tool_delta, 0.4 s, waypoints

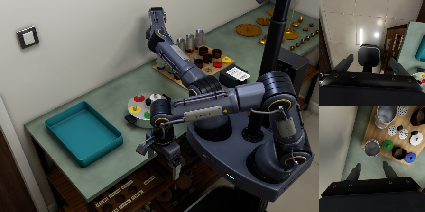R -31 1052 1682, 0 100 0, 93 0 -37, 64. L -3 882 715, 0 100 0, -66 0 75, 110. Base. Camera 2011, -1 66 75, 100 2 0

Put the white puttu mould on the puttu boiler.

R500500500500500500500 L500500500 B452496500
